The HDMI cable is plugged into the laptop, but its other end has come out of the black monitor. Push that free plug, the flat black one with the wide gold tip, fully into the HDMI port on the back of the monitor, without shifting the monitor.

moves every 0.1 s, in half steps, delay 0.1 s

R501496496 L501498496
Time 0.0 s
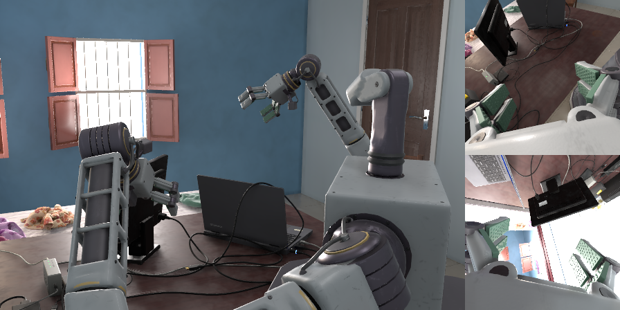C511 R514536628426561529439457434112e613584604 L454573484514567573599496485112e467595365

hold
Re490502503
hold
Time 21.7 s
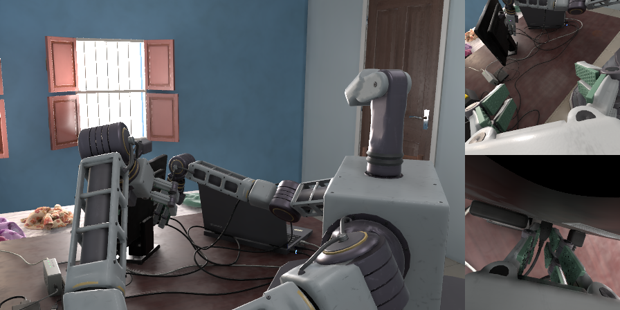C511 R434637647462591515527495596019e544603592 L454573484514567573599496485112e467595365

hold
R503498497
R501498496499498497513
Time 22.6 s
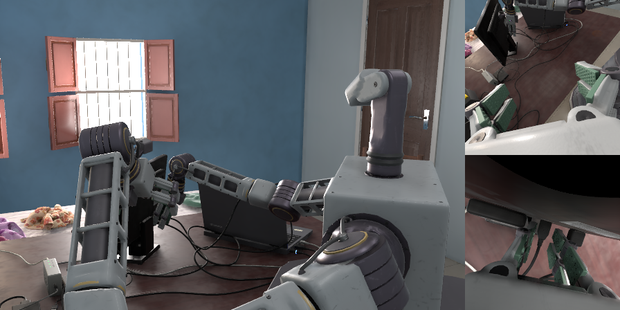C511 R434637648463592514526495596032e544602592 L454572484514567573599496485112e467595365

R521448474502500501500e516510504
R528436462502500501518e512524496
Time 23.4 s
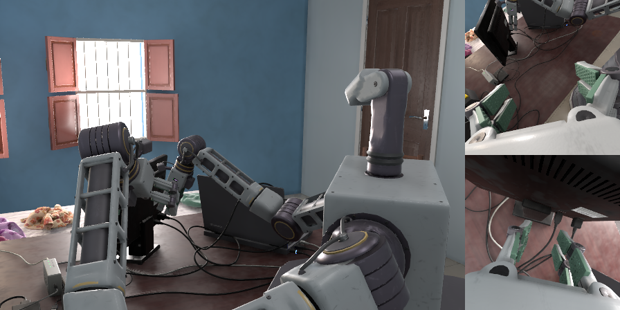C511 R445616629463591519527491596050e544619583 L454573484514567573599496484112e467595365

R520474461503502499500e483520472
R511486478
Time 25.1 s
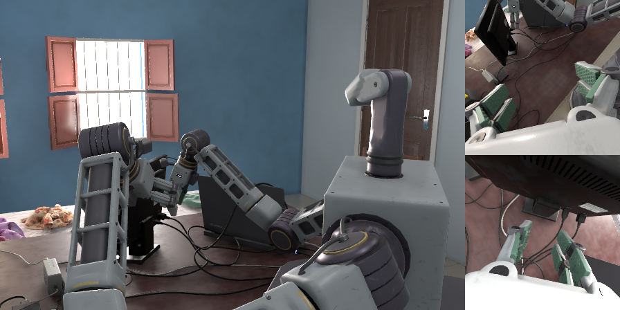C511 R448612623463591521528489595050e543622579 L454572484514567573599496485112e467595365

done
